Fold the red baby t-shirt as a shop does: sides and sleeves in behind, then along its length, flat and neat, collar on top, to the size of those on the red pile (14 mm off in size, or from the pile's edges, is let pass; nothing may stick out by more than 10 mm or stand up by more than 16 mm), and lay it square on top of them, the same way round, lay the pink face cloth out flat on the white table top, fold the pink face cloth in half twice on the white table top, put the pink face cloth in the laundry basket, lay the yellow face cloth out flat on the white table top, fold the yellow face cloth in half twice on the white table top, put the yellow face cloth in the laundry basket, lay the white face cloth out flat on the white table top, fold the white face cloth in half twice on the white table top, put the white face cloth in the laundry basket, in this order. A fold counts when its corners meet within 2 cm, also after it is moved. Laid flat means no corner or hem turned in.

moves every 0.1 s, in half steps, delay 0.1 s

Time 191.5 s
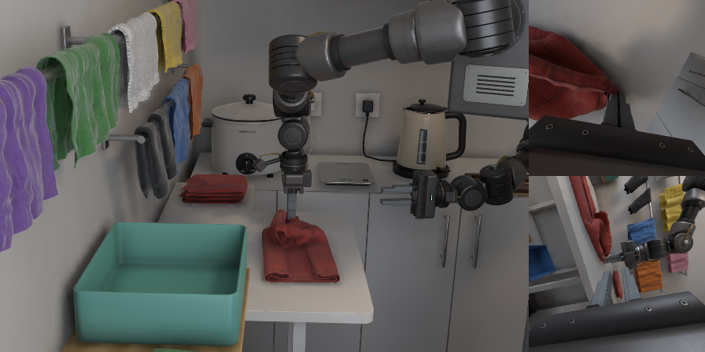C518 R574641662401500486500400500019e690615706 L520658665499600500498500600002e516555615

hold
L500500500499500497505
L500500510
L501498520
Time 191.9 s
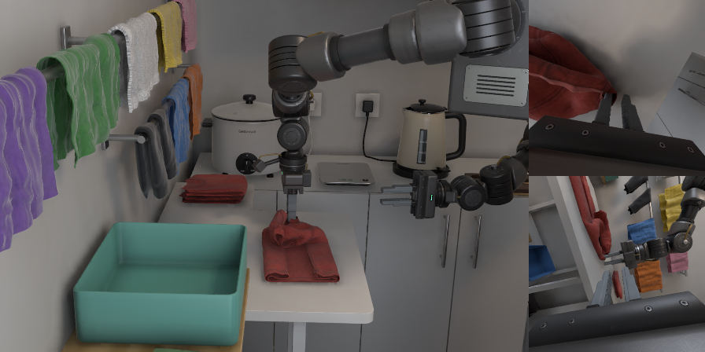C518 R574641662401500486500400500019e690615706 L520658665501600500498500600018e516555614

L502498526
L500492524500500500509
L498466513
L493436500502500501506
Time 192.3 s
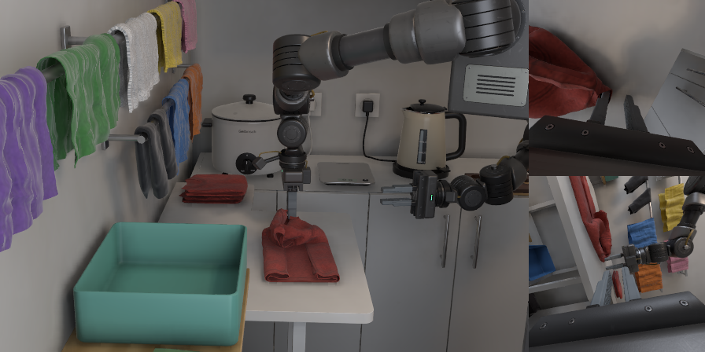C518 R574641662401500486500400500019e690615706 L520657670501600500498500600027e518555618

L489418492
L490416490500500500507
L491416492
L493422493
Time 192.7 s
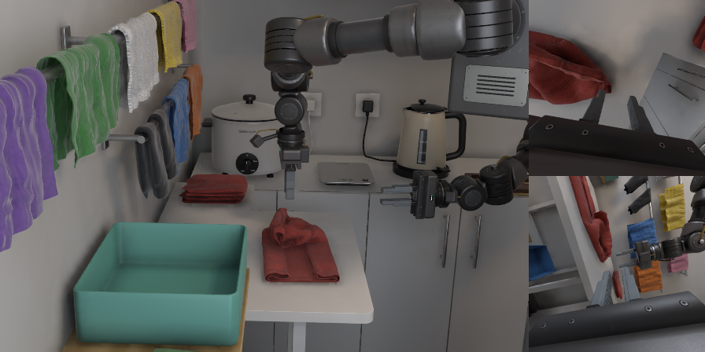C518 R574641662401500486500400500019e690615706 L518642668500600501498499600040e514546615

L495448494
hold
hold
hold
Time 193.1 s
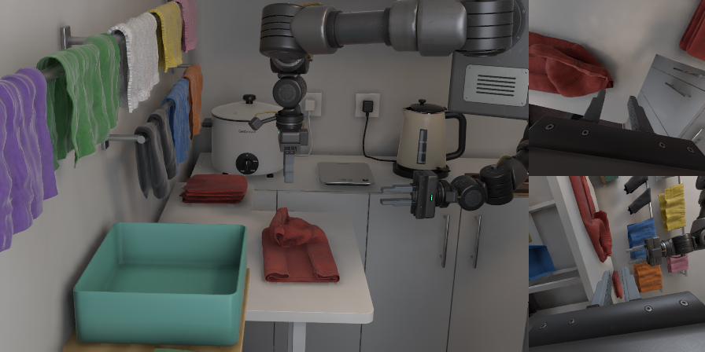C518 R574641662401500486500400500019e690615706 L518633667501600500498500600040e512539613

hold
B503500505
B510500519
L498500499 B519501538
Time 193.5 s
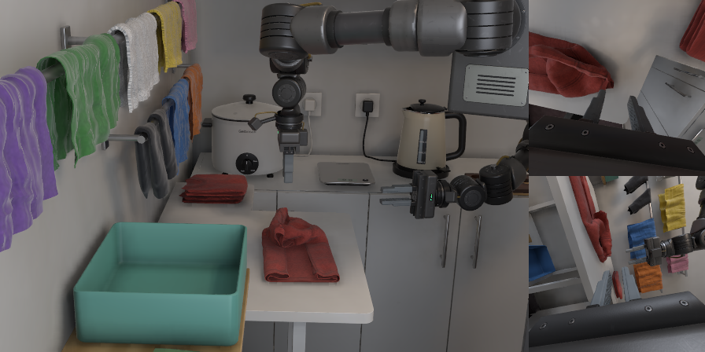C518 R574641662401500485500400500019e690615707 L517633667500600500497500600040e511539612

R493502500 B527501554
B530502559
B528502556
B521501543
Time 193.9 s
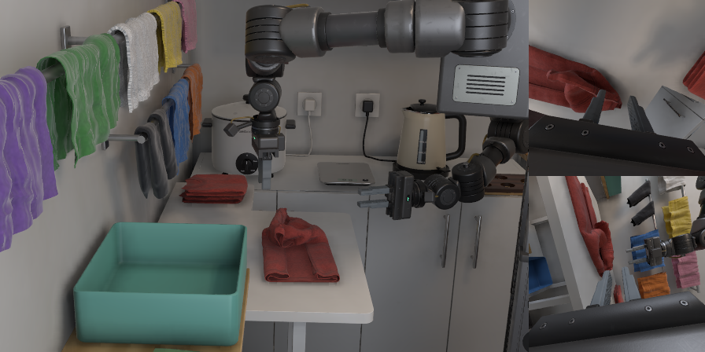C518 R557642656404500471500400500019e669615716 L500634652501600500482500598040e505539600

B511501522
hold
L509496504
hold
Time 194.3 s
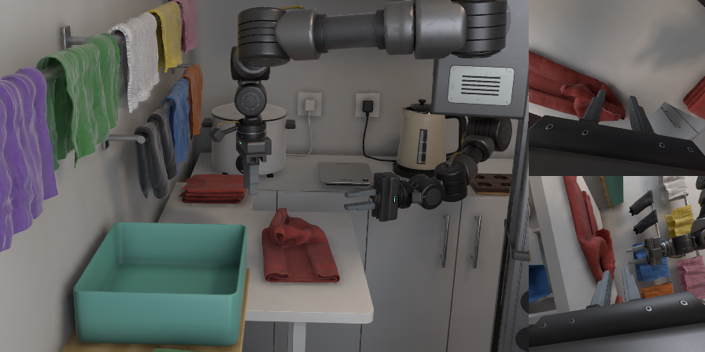C518 R552641652406500465500400500019e655615720 L496633645501600501476500597040e502539590

R499500502 L497502501
hold
hold
hold
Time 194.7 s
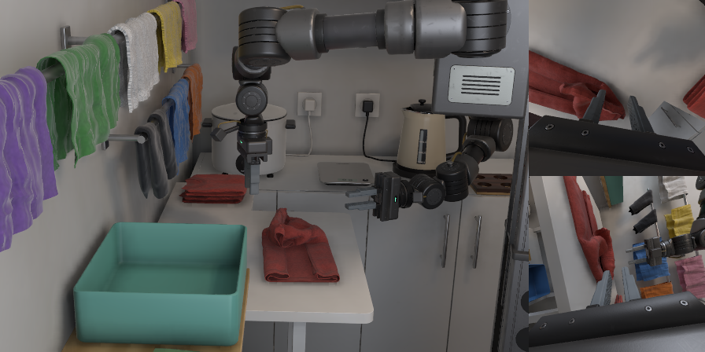C518 R552641653406500465500400500019e656615720 L495634646501600500477500597040e502539591

hold
hold
hold
L504504491500486500500 B500500500
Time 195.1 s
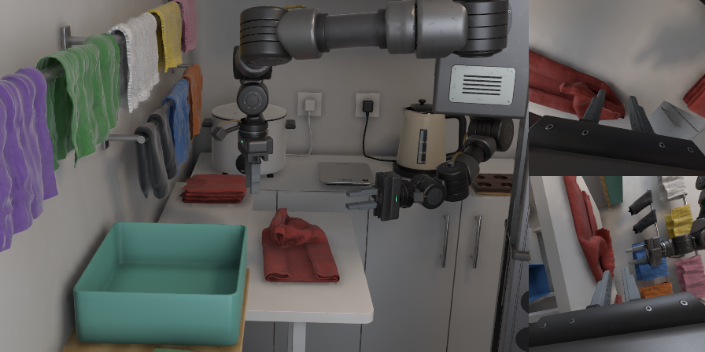C518 R553641653406500465500400500019e656615720 L496633646500600500477500597040e502539591

L511504481500470500500
L515506474500460500500
L515506474500460500500
L513508475500460500500
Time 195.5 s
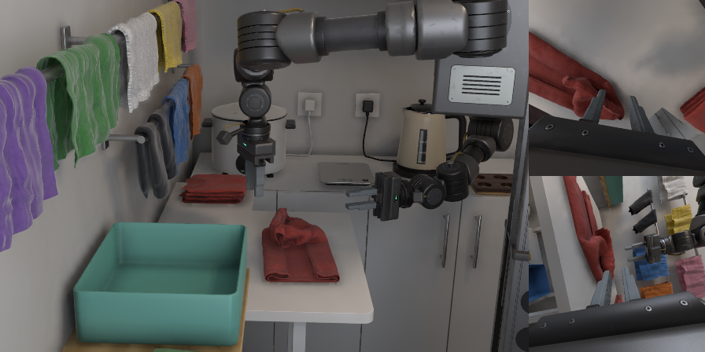C518 R553641653406500465500400500019e656615720 L498634643500600501459500591040e501540588

L512506476500460500500e496502478
L513506478500460500500e495490482
L515506474498460499500
L515506474498462499500
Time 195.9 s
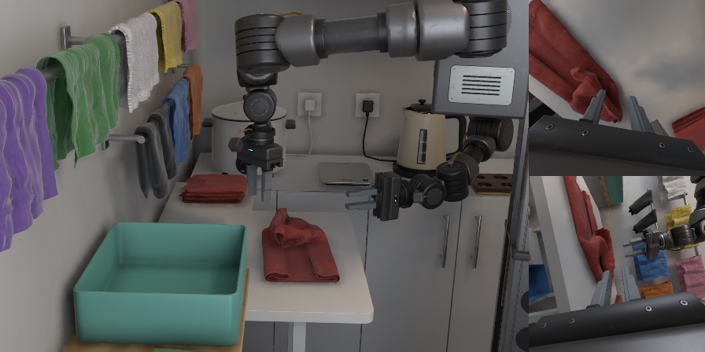C518 R552641653406500465500400500019e656615720 L500636638500600500436500577040e500541583

L514506476500462500500
L513506475500460500500
L513506475500460500500
L514506476500460500500e498500482
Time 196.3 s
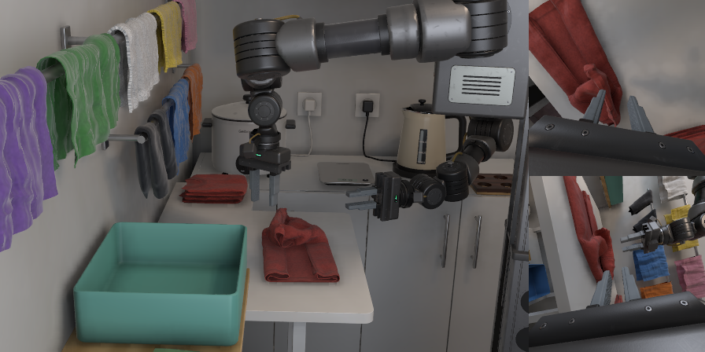C518 R552641653406500465500400500019e656615721 L503637633500600500418500557040e500543578

L514506476500462500500e497488483
L514506476500462500500e497490483
L513506475500460500500
L514506476500460500500
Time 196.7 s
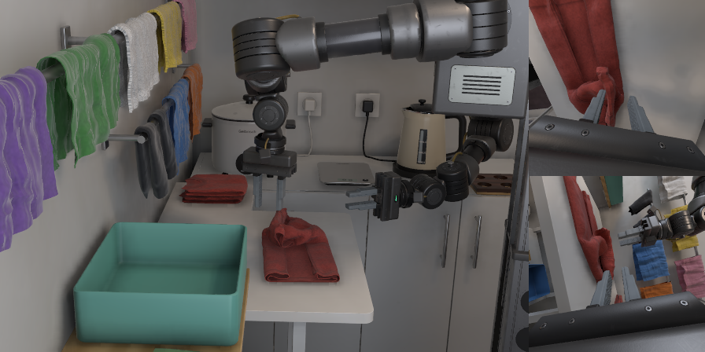C518 R553641653406500465500400500019e656615720 L506638628500600500406500533040e500543575

L514506476499460497500
L514508476499462497500
L512506476500462500500
L513506475499460502500e500498483
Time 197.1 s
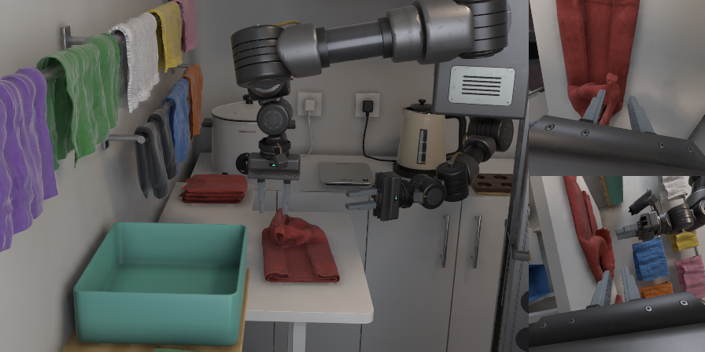C518 R552641653406500465500400500019e656615721 L508639624501600500400500507040e500545570

L514506476500462500500e499490487
L510504485500476500500e498490492
L505502493e499496497
Le499494502
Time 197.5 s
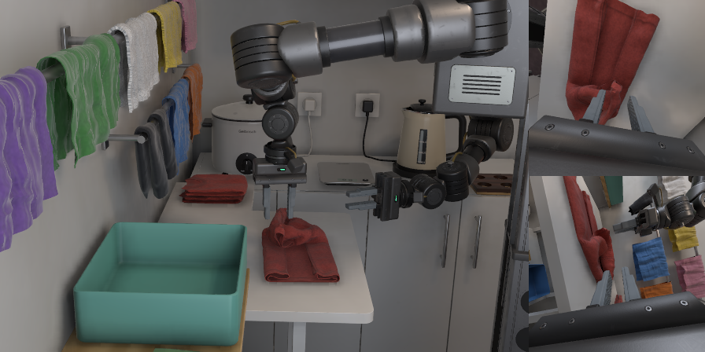C518 R553641653406500465500400500019e656615720 L511640620500600500401500486040e500545567

hold
hold
hold
L500514500
L503526499
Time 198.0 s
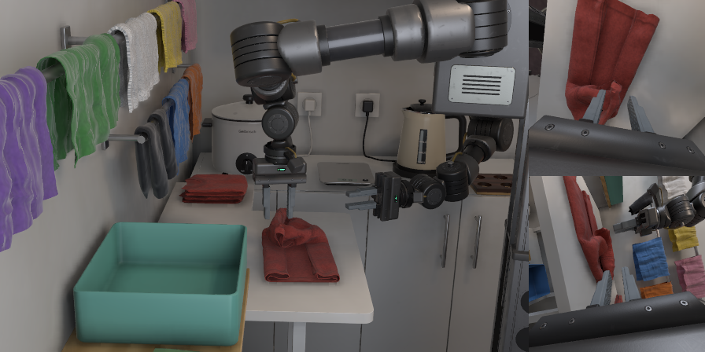C518 R552641653406500465500400500019e656615720 L510640620500600500401500486040e499544567

L504536498
L504536498
L504536498
L503532499
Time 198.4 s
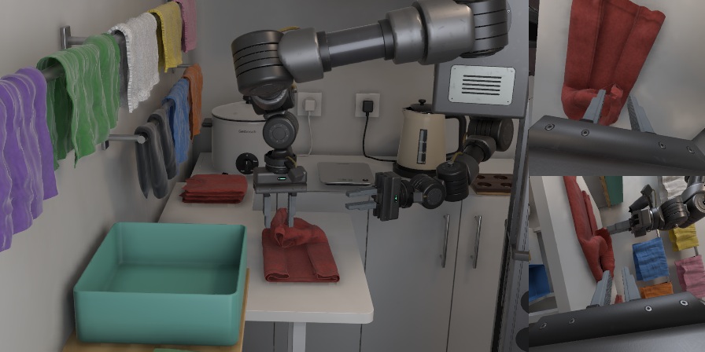C518 R552641653406500465500400500019e656615720 L511646619500600500401500486040e500548567

L503520499
L500508500
hold
L500500500500500500493
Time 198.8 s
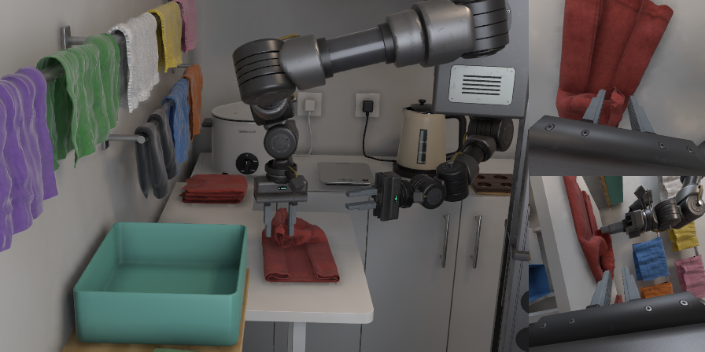C518 R552641653406500465500400500019e656615720 L511651619500600500401500486040e501552567

hold
hold
hold
L500500500500500500490
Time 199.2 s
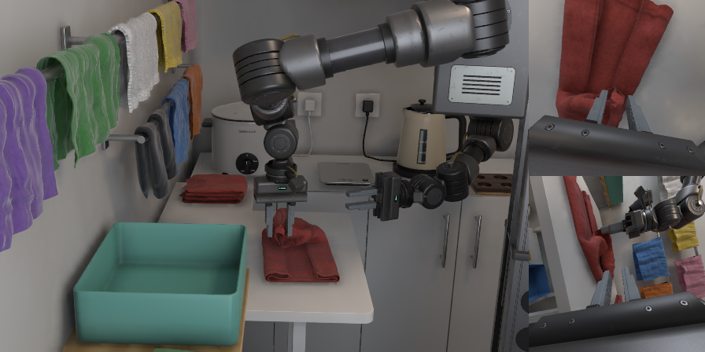C518 R552641653406500465500400500019e656615720 L511651619500600500401500486033e501552567

hold
L500500500500500500491
hold
L500500500500500500495
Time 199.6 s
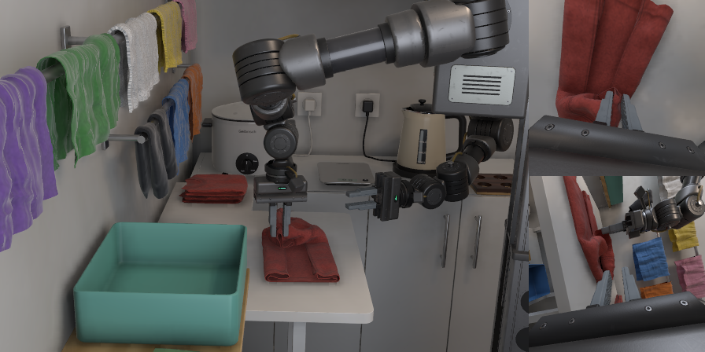C518 R552641653406500465500400500019e656615720 L511651619500600500401500486014e501552567

hold
hold
hold
L501500498500500500497
hold
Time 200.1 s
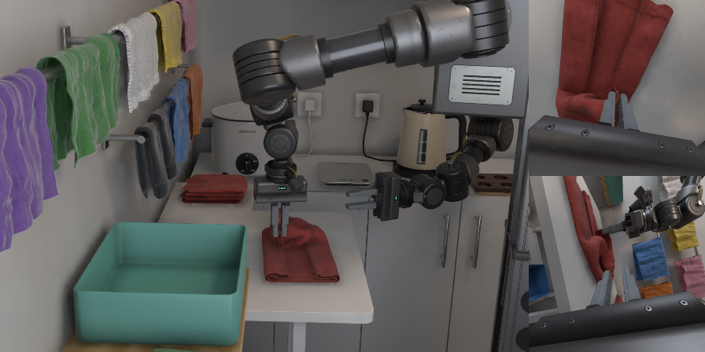C518 R552641653406500465500400500019e656615720 L511651619500600500401500486008e501552567

hold
hold
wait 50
L494490505499512502500
L489482512498524503500
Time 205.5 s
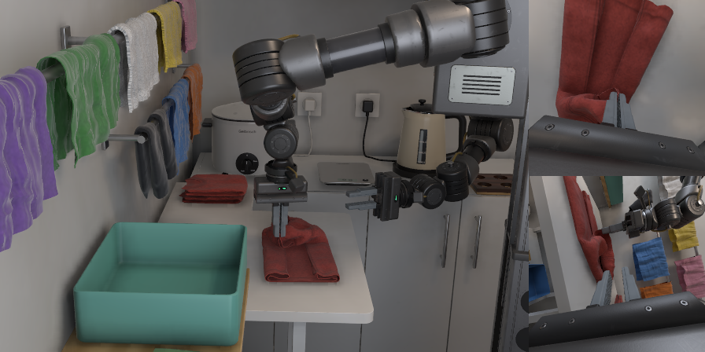C518 R552641653406500465500400500019e656615720 L511651619500600500401500486003e501552567

L485476514495532504500
L486476513495532504500
L485474514495532507500
L485476514495530507500
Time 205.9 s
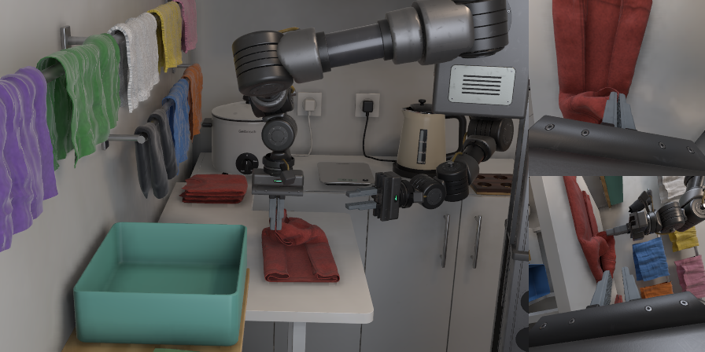C518 R552641653406500465500400500019e656615720 L509647621498600498400498504003e500548571

L485476514497532505500
L485476514495532504500
L480480518494534505500
L474486523492536504500e501476540
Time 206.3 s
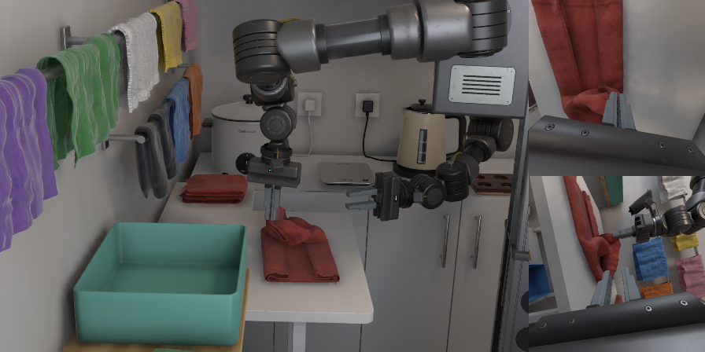C518 R552641653406500465500400500019e656615720 L506642624493600496403495525003e500543576

L469490527491538506500e502474546
L467490526491538506500
L469492527491538506500
L469490527491538506500
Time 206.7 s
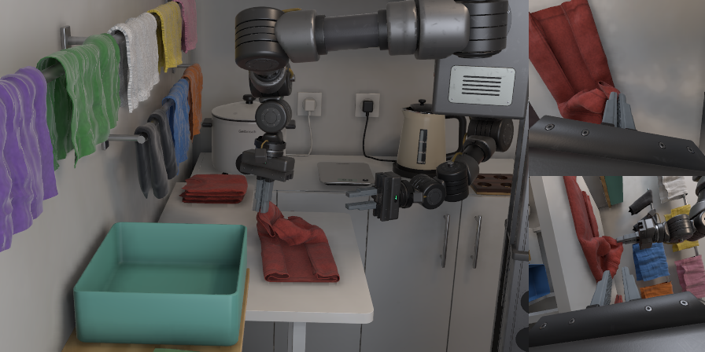C518 R552641653406500465500400500019e656615720 L501640629488599493413493549003e500539584

L469490527491538506500
L469490527491536506500
L467498526492532504500
L465508522493526503500
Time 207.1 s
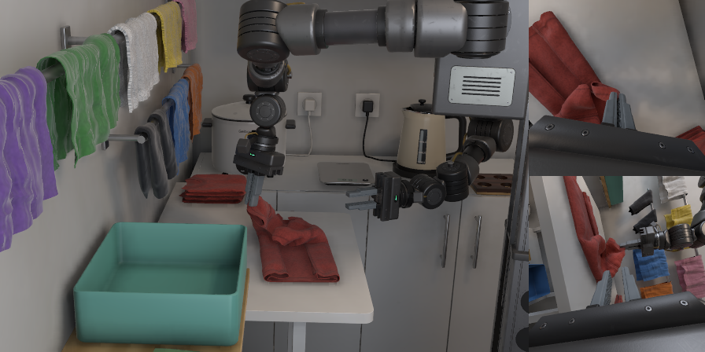C518 R552641653406500465500400500019e656615721 L494638634483598490429494570003e501536591

L461512521493522503500
L464512521493522503500
L462512523493522503500
L465512522493520503500
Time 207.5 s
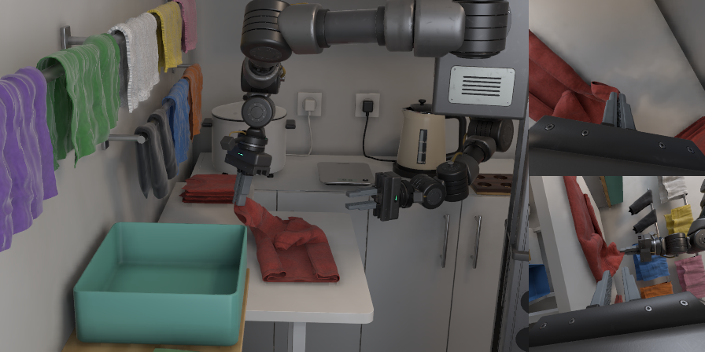C518 R552641653406500465500400500019e656615721 L487640639479597489441497581003e503537598

L478508514496512502500
L491502506499506502500
hold
hold
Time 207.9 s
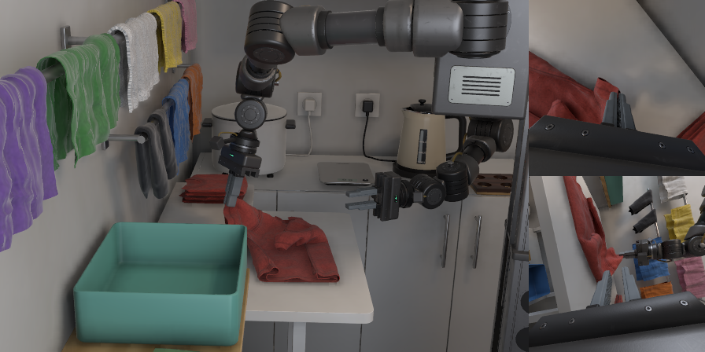C518 R552641653406500465500400500019e656615721 L482641642477597488449499586003e505538602

hold
hold
hold
hold
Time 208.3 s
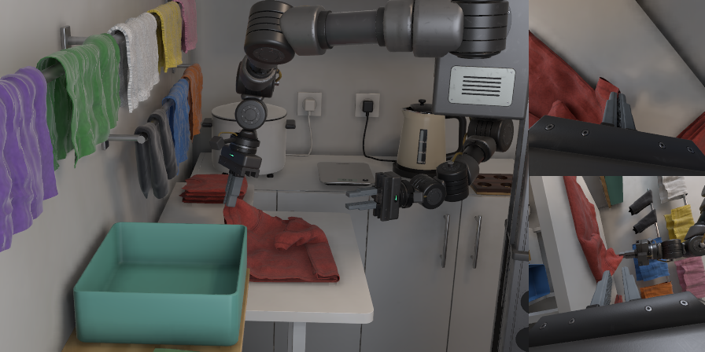C518 R552641653406500465500400500019e656615721 L482641641477597488449499586003e505538602

hold
L500500500
L493508503498500503500
L482528505495502511500
L474544506491506516500e519554528
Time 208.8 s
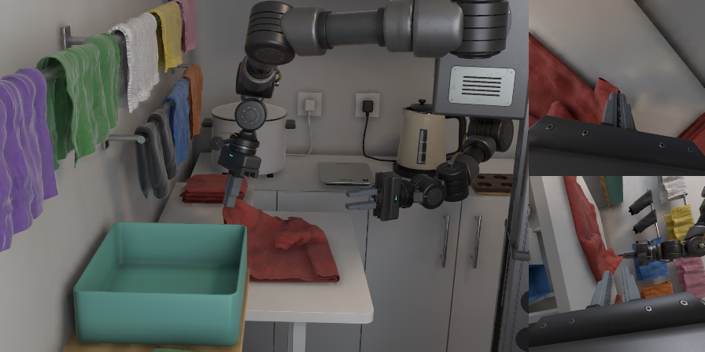C518 R552641653406500465500400500019e656615721 L482642642476596487449499586003e505538602

L470552508489506519500e526570533
L473548508490504518500e528564529
L479540505e522550525
L484532506e516540511
